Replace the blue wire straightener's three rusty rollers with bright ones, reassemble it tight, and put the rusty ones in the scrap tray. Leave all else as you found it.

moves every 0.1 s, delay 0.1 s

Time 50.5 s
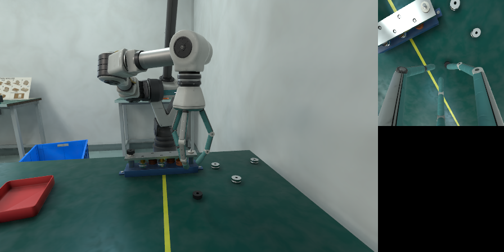C513 R501556381500600500569500427037t500475699i522512699m478513699e429491444

R441479542501564500500e428483515
R440486544501564500500e430485519
R439491544501564500500e431491523
R439496544501564500500e432495527
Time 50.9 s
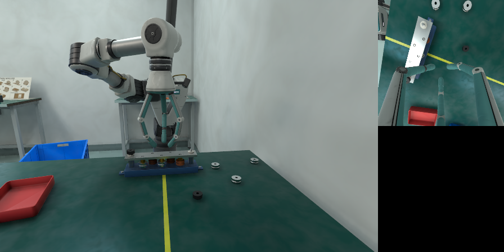C513 R481547394500600499500499400037t500475699i522512699m478513699e403483450

R441500543501564500500e436501528
R449509538501564500500e445506526
R459518531501562500500e457509521
R474528520501551500500
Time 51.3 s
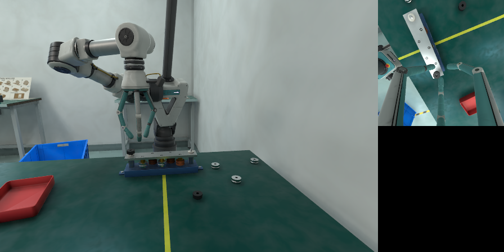C513 R458547410501600499424500435037t500475699i522512699m478513699e380482460

R487534511501537501500
R496531505501521501500
R500523502t500503500i498499500m502499500
R500512502t500505500i496498500m504498500
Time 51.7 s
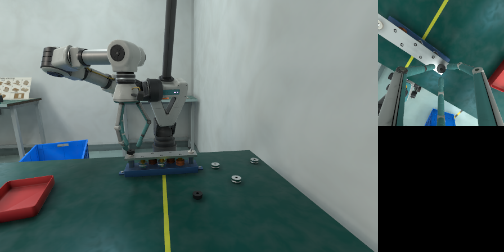C513 R451557415500600500402500479037t500475699i522512699m478513699e373486463

Rt500505500i496498500
Rt500505500i496498500m504498500
R501499501t500505500i496498500m504498500
Rt500505500i496498500m504498500
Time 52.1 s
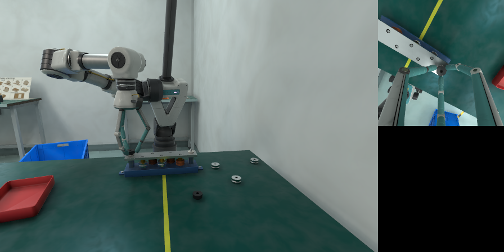C513 R451561415500600500402500481027t500481699i518510699m482510699e372487463

Rt500499500i501500500m504497500
Rt500502499i498499499m501499499
Rt500510497i488493496m510494496
Rt500517495i480488493m517490493
Rm518490493
Rt500515495
Ri481488493
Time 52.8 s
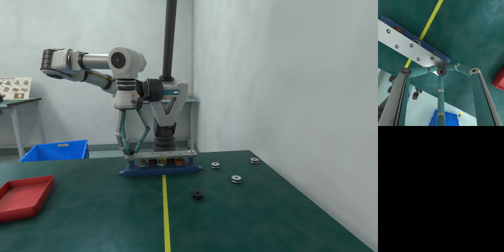C513 R451561415500600500402500481021t500484699i516509699m486508699e372487462

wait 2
R500498501500489500500
R500498501500477500500
R501498501500468500500e500505498
R501498501500466500500i483487493m518493493
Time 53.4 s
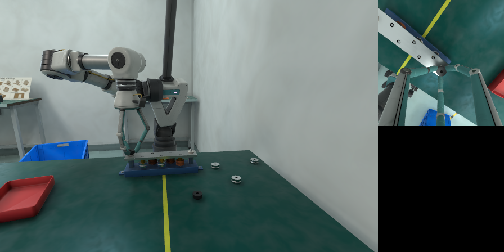C513 R451561415500600500406500466021t500484699i515510699m485507699e372488462

R501498501500465500500
R501498501500465500500e498504500
R500498501500461500500
R501498501500456500500t500516494i481485491m522492492
